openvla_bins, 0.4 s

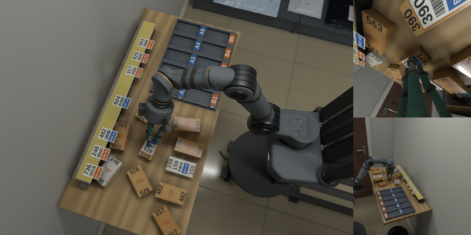R -100 91 1069, -22 71 66, 37 -57 73, 30. Camera 1028, 0 -34 -94

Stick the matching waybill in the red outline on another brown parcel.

127 129 124 128 128 128 59
